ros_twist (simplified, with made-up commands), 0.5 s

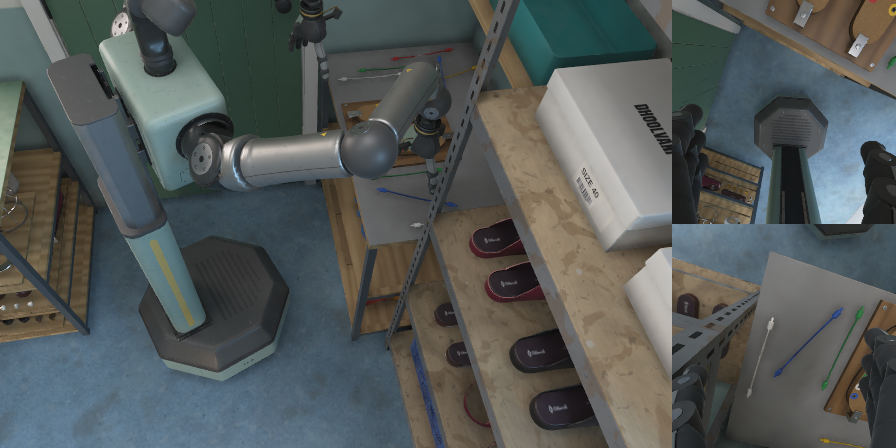R 531 -352 1032, 0 0 -100, 0 100 0, 126, tips 0 -75 145, 23 74 147, 0 74 147, -23 74 147. L 478 83 1080, 0 0 -100, 0 -100 0, 126, tips 0 76 145, 23 -74 147, 0 -74 147, -23 -74 147. Base. Camera -129 -944 2089, 32 44 -84, 85 -53 4

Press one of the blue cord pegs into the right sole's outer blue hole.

right_twist: {linear: {x: -0.001, y: 0.001, z: 0.000}, angular: {x: 0.00, y: 0.00, z: 0.00}}
right_gripper: {position: 0.126}
right_thumb: {thumb_x: 0.000, thumb_y: 0.000, thumb_z: 0.000}
right_index: {index_x: 0.000, index_y: 0.000, index_z: 0.000}
right_middle: {middle_x: 0.000, middle_y: 0.000, middle_z: 0.000}
right_ring: {ring_x: 0.000, ring_y: 0.000, ring_z: 0.000}
left_twist: {linear: {x: 0.000, y: 0.001, z: 0.000}, angular: {x: 0.00, y: 0.00, z: 0.00}}
left_gripper: {position: 0.126}
left_thumb: {thumb_x: 0.000, thumb_y: 0.000, thumb_z: 0.000}
left_index: {index_x: 0.000, index_y: 0.000, index_z: 0.000}
left_middle: {middle_x: 0.000, middle_y: 0.000, middle_z: 0.000}
left_ring: {ring_x: 0.000, ring_y: 0.000, ring_z: 0.000}
cmd_vel: {linear: {x: -0.010, y: -0.019}, angular: {z: 0.117}}
